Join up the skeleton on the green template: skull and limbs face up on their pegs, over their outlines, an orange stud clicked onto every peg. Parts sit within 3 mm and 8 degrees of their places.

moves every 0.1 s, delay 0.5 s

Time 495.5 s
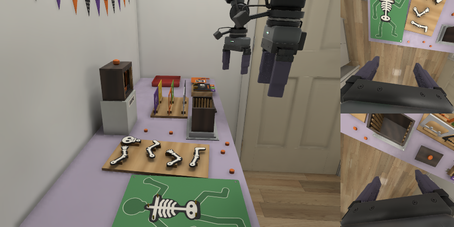C521 R564549498500600499450501587094e578448563 L554534384494600502513499599094e622440357

hold
B500501497
B498504488
B497509475
B495513463
B494517453
B493521444
B493523436
B493525430
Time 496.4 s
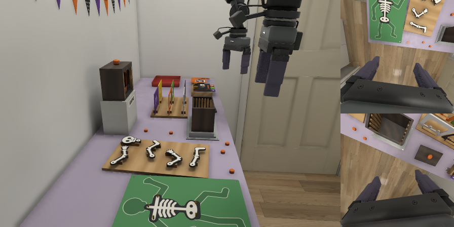C521 R564549499500600499452501588094e579448564 L552534386494600502515499599094e620440357

B492527426
B492528424
B492527425
B492526427
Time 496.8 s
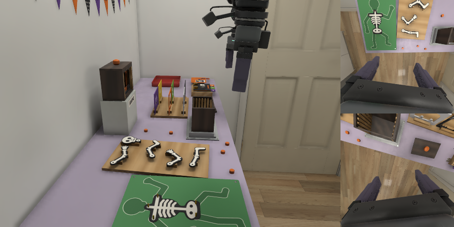C521 R568549506499600499466501594094e591448567 L538534396495600503530499595094e603440357

B492525431
B493523438
B494520445
B495516454
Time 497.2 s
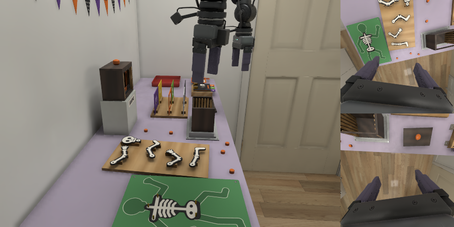C521 R574549515499600499489501599094e610448569 L520534414496600504551499586094e575440362

B496512465
B497508477
B498504489
hold
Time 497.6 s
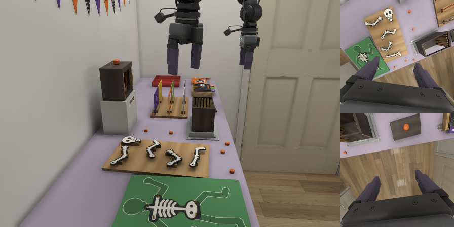C521 R582549521499600499509501600094e629448567 L508534434496600505567499574094e551440372

hold
hold
hold
R500501500
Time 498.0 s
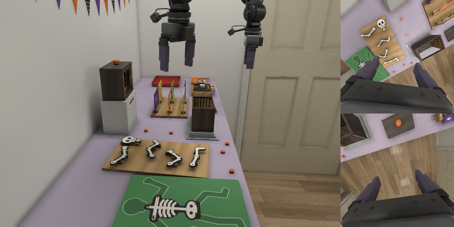C521 R586549524499600499519501598094e638448565 L504534444497600505574499567094e539440379

R500503500e500504500 L500504500e500504500
R500508500e500509500 L500509500e500509500
R501514500e500514500 L501514500e500514500
R500518500e500518500 L500518500e500518500
R500523500e500521499 L500522500e500521500
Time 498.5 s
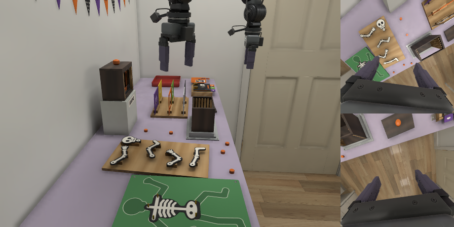C521 R586549524499600499519501598094e639448564 L504534444497600505574499567094e538440379

R500525500e500522498 L500525500e500522501
R500522500e500521499 L500522500e500520501
R500519500e500520500 L500520500e500520500
R500519500e500519500 L500519500e500520500
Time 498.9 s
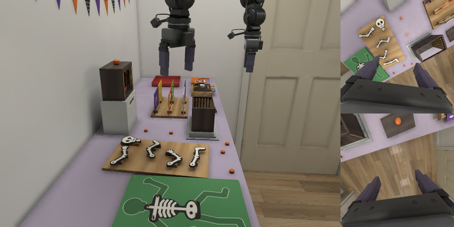C521 R586553524499600499519501598094e639452564 L504538444497600505574499567094e538444379

R500519500e500518500 L500519500e500519500
R500518500e500518500 L500518500e500518500
R500517500e500518500 L500517500e500518500
R500517500e500518500 L500517500e500518500
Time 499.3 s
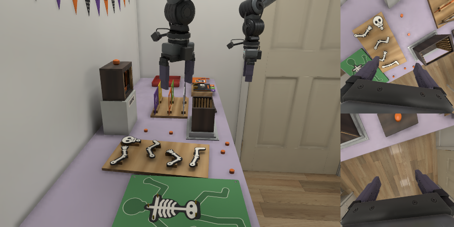C521 R586564524499600499519501598094e639461564 L504549444497600505574499567094e538453380

R500518500e500518500 L500518500e499518500
R500520500e500519500 L500520500e500519500
R500519500e500519500 L500519500e500519500
R500518499e500519500 L500518500e500518500
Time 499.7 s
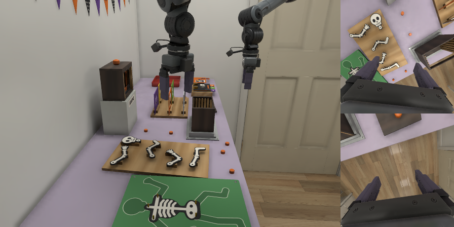C521 R586572524499600499519501598094e639469564 L504557444497600505574499567094e538462380

R500518500e500519500 L500518500e500519500
R500519500e500519500 L500519500e500519500
R500519500e500519500 L500519500e500519500
R500518500e500518500 L500518500e500518500
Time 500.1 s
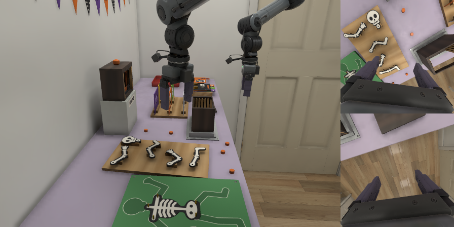C521 R586581524499600499519501598094e639478564 L504566444497600505574499567094e538470380

R500517500e500517500 L500517500e500517500
R500517500e500517500 L500517500e500517500
R500518500e500518500 L500517500e500518500
R500517500e500518501 L500517500e500518500
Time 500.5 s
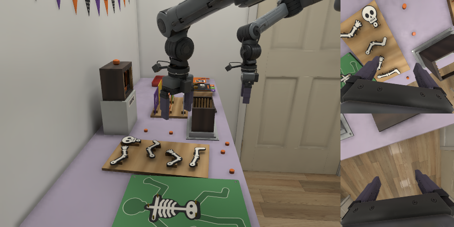C521 R586589524499600499519501598094e639486564 L504574444497600505574499567094e538478380

R500514500e500516502 L500514500e499517499
R500509500e500512502 L500509500e499512499
L500504500
hold
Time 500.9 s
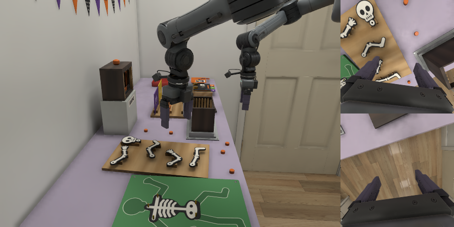C521 R586597524499600499519501598094e639494564 L504582444497600505574499567094e538486380

hold
L500501500
R500501500
L499500500500500500460
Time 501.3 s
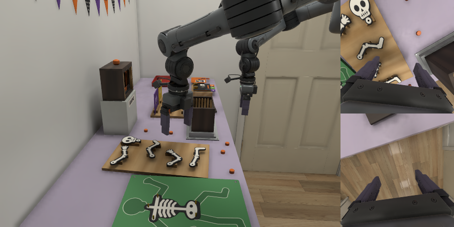C521 R586602524499600499519501598094e639501564 L504587444497600505574499567094e538493379

L497500499500497500460
L493500496501493501460
L483501490502482503500
L472500483503471505500
L465500479503463506460
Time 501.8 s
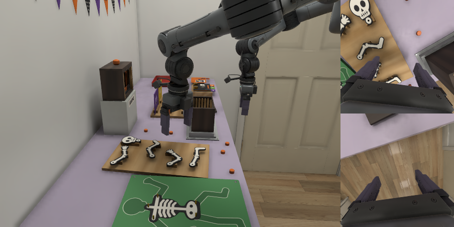C521 R586602524499600499519501598094e639501564 L504587444497600505574499567094e538493379

L461500477503459507462
L461500475502458508500
L460499474500458509500
L461499474499458509500
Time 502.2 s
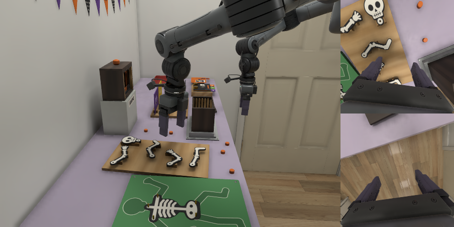C521 R586602524499600499519501598094e639501564 L500587442494600506564499577080e539492378

L461500474498458508500
L462501473496459507500
L465503474495460507500
L473508480495468505500
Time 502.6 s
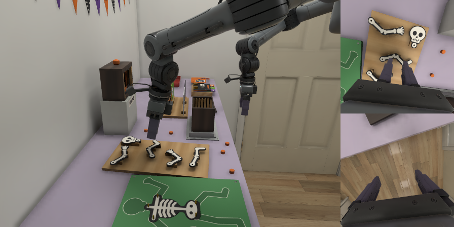C521 R586602524499600499519501598094e639501564 L482587430479598501501499600028e539491376

L482512486496478503500
L491511493498488502500
L497508498499496501500
L499505500
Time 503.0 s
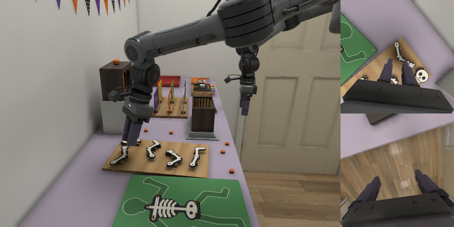C521 R586602524499600499519501598094e639501564 L465587418474595482442500581028e537498384

hold
hold
hold
hold
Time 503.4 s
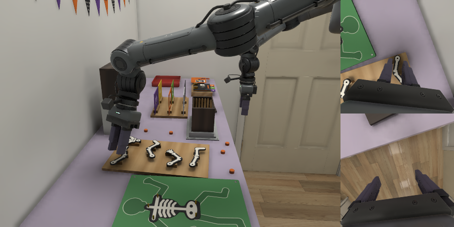C521 R586602524499600499519501598094e639501564 L458591413477593470421500561028e534504396

L500506500
L500511500
L501512501
L501510501
L500507500
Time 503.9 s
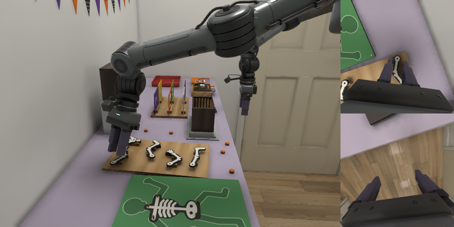C521 R586602524499600499519501598094e639501564 L458592413477593470421500561028e534504397

L500504500
hold
hold
L500500500500500500473
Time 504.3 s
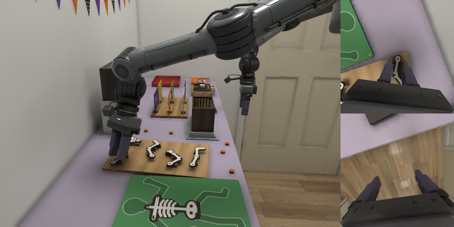C521 R586602524499600499519501598094e639501564 L458596413477593470421500561028e534506398

hold
hold
hold
hold
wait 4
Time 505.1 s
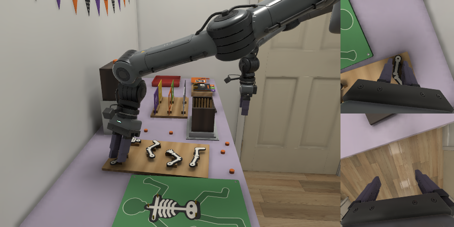C521 R586602524499600499519501598094e639501564 L458598413477593470421500561028e534506399

hold
L500496500
L500490499500501500500
L502483493500506500500
L507480484500513500500
L515485468500525500500
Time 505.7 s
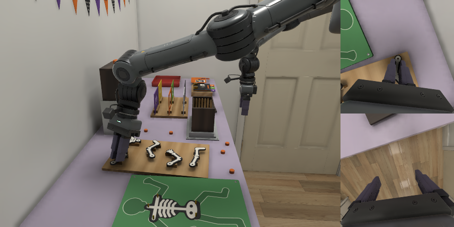C521 R586602524499600499519501598094e639501564 L458598413477593470421500561015e534506399

L522493456500536500500
L528497451500543499500
L530499451500546499500
L531500450501548499500
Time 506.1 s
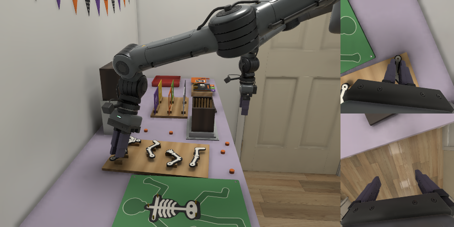C521 R586602524499600499519501598094e639501564 L458594412475592471423500564015e535504395

L533500447501549499500
L534500445501549500500
L534502445501549500500
L530507452501542500500
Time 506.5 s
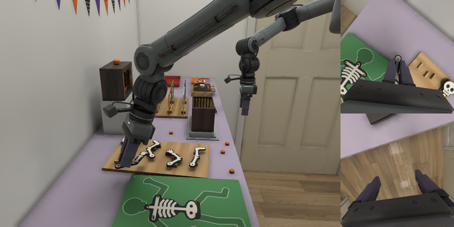C521 R586602524499600499519501598094e639501564 L467590395464592485463501593015e542482370

L523514464501531500500
L514515479500519501500
L505511492
L500506498
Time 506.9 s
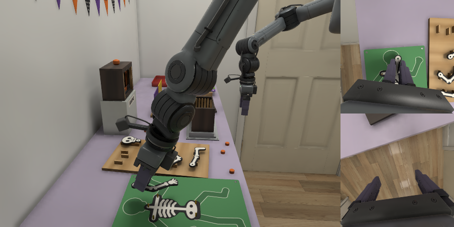C521 R586602524499600499519501598094e639501564 L483590369466593515542500591015e544460367

L499503500
L499501500500500500500
hold
hold
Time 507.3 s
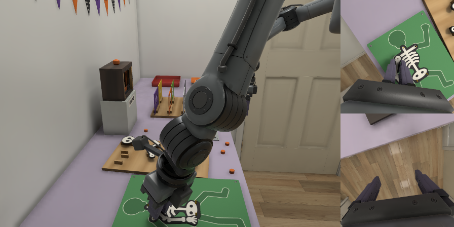C521 R586602524499600499519501598094e639501564 L492595356475593528575500566015e545468365

L500502500
L500505500
L500508500
L501510500
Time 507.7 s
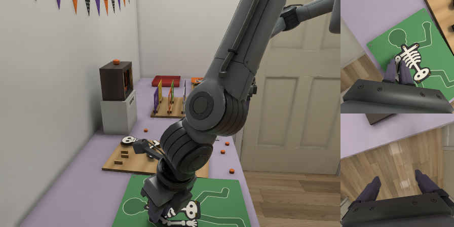C521 R586602524499600499519501598094e639501564 L491596356475593528575500566015e546469365

L501508500
L500505500
hold
hold
hold
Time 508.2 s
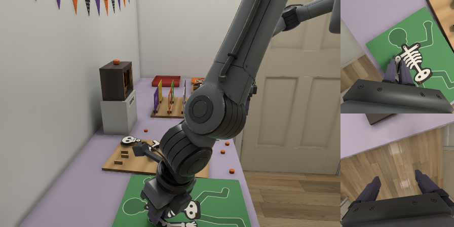C521 R586602524499600499519501598094e639501564 L491598356475592528575500566015e546472365

L500500500500500500510
hold
hold
hold
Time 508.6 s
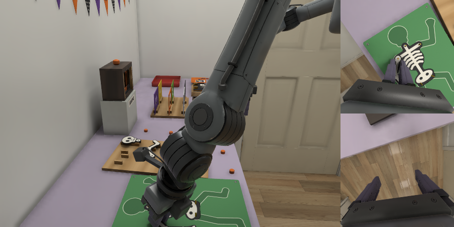C521 R586602524499600499519501598094e639501564 L492601356475593528575500566015e546474364

hold
hold
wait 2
L500495500
L500488501
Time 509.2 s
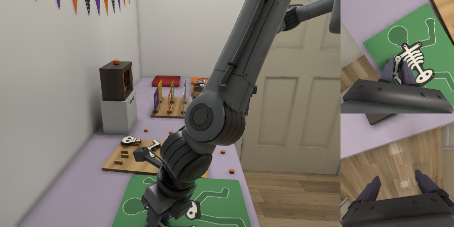C521 R586602524499600499519501598094e639501564 L492601356475593528575500566025e546474364

L497480506500499500500
L493474516500497500540
L487479533500493500540
L481487549500489500540
L479495560500487500537
L477498563500487499500
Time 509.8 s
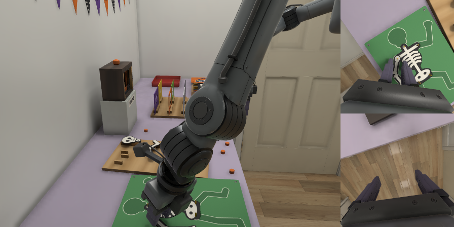C521 R586602524499600499519501598094e639501564 L492597356475593528575500567025e546471365

L477500563500487499500
L477500563500487500500
L477500563500487500500
L478500563499486499500
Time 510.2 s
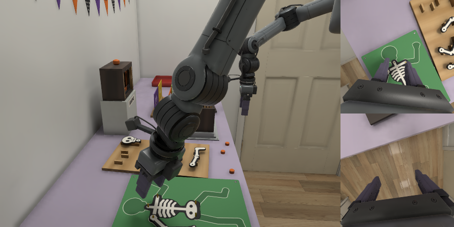C521 R586602524499600499519501598094e639501564 L486590370472592526567500574043e544460367

L478500562499486499500e496562513
L478501561500487500500
L477501562500487500500
L479502559499487499500
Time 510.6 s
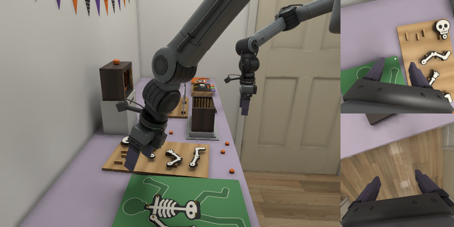C521 R586602524499600499519501598094e639501564 L476589397467592520551500586066e543465368

L484503548500490499500
L490506532500494500500
L495507514
L498505504500499500500
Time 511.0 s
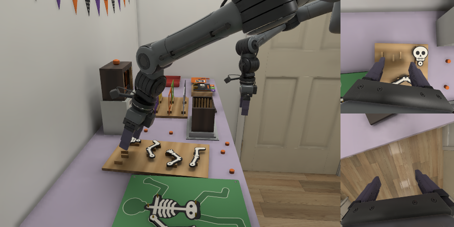C521 R586602524499600499519501598094e639501564 L465589428464593512530500595066e542490373

hold
L500501499
hold
hold
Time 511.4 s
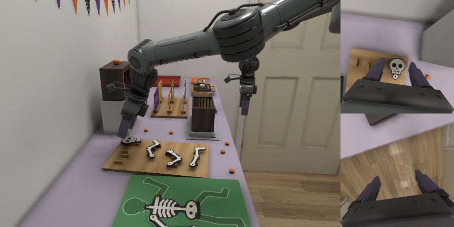C521 R586602524499600499519501598094e639501564 L459591447464593507518500598066e537506392

hold
L500505500
L500511500
L501513500499499500500
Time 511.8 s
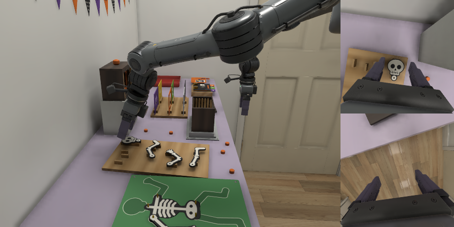C521 R586602524499600499519501598094e639501564 L459592447464593507517500599066e537507394

L500510500
L499506500
L500503500
hold
L500501500
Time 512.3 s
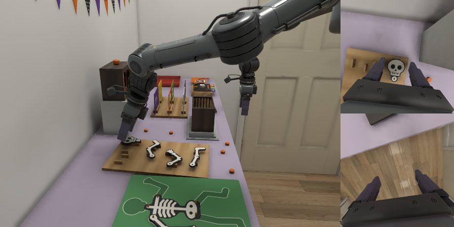C521 R586602524499600499519501598094e639501564 L459594447464593507517500599066e537508394

L500500500501500500460
L500500500501500500460
L500500499500500500460
L500500500
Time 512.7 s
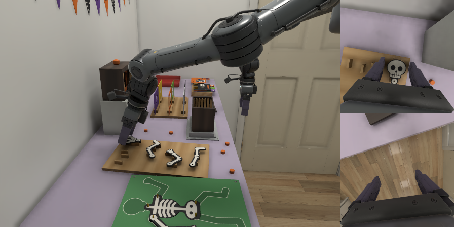C521 R586602524499600499519501598094e639501564 L459598447464593505516500599066e537509396

L500500500500500500460
L500500500500500500490
L500500500500500500490
L500500500500500500490
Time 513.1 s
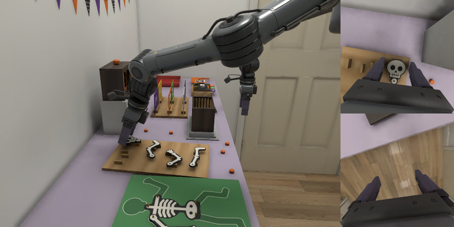C521 R586602524499600499519501598094e639501564 L459598447464593506516500599066e537509395

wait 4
L500495500
L500490499
L501484493
L503480483
L506485466500499500500
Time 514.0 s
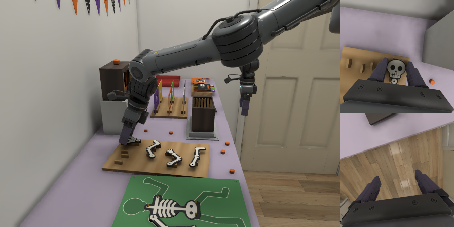C521 R586602524499600499519501598094e639501564 L459598447464593506516500599053e537509395

L510493450
L512497441500499500500
L512499437500498500500
L512500437500498500500
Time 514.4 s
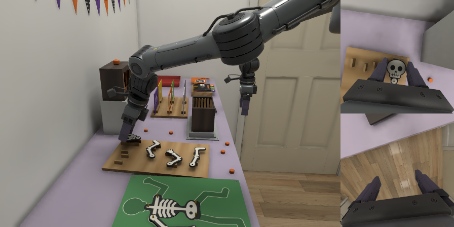C521 R586602524499600499519501598094e639501564 L459594446464593506516500599053e537507393

L512500437500498500500
L512500437
L512500437500499500500
L512502438500498500500
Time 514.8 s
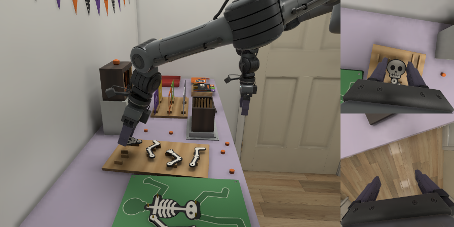C521 R586602524499600499519501598094e639501564 L463589426464593505515500599053e540496377

L511505441500498500500
L509511453
L506515468500499500500
L503514484
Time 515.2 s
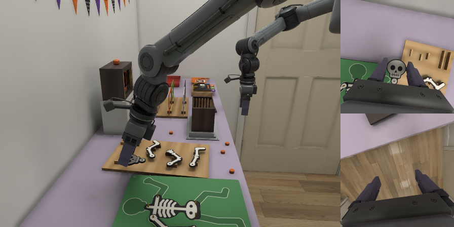C521 R586602524499600499519501598094e639501564 L468589398464593504512500599053e543475368

L502509495
L500504500
L500502500
L500501500
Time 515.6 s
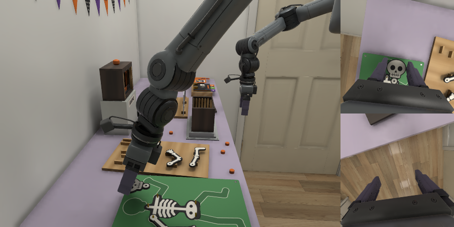C521 R586602524499600499519501598094e639501564 L472592373464593503510500600053e543466368

hold
hold
L500502501
L500505501499501500500
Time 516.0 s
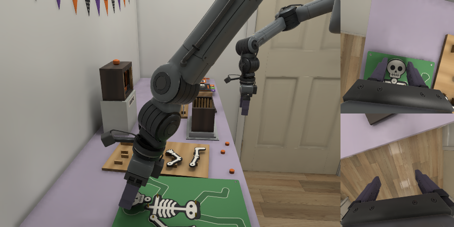C521 R586602524499600499519501598094e639501564 L473596369464593503509500600053e544470367

L500508500
L500509500
L500508500
L500505500
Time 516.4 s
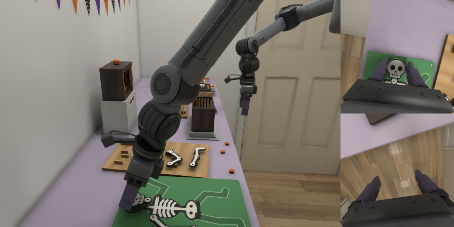C521 R586602524499600499519501598094e639501564 L473596369464593503509500600053e544470367

hold
hold
L500500500
hold
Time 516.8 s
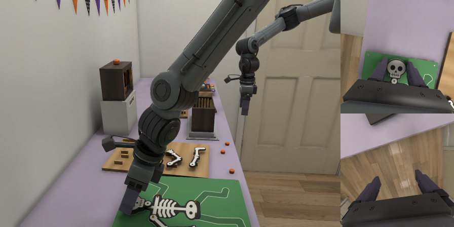C521 R586602524499600499519501598094e639501564 L473599369464593503510501599053e544473367

L500500500500500500510
hold
hold
hold
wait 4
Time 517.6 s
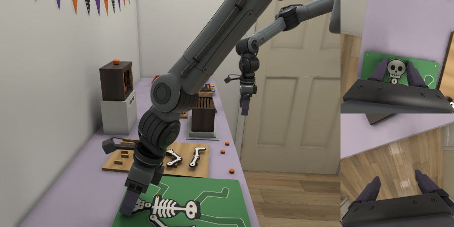C521 R586602524499600499519501598094e639501564 L473601369464593502510501599053e544475367

L500495500
L501489501500499500500
L501480507500497500500
L502474516500493500465
L503479533500486500500
L506488550501479499500
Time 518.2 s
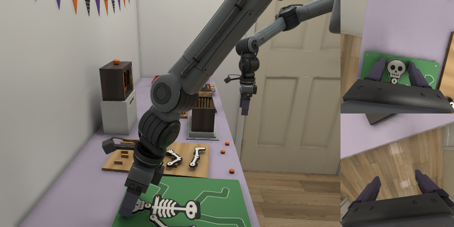C521 R586602524499600499519501598094e639501564 L473601369464593503510501599063e544475367

L508496560501475499500
L508499563500474499500
L509500564500474500500
L509500563500474500500
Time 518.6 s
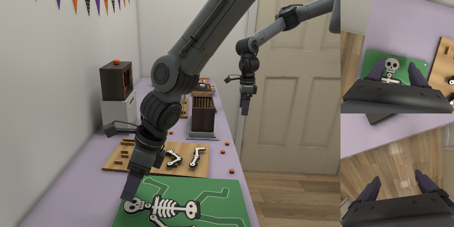C521 R586602524499600499519501598094e639501564 L474591374463593499502501600063e543466368

L509501562500474499500
L509502560500475499500e488558550
L508504549500481500500e487534547
L505506533500487500500e489516536
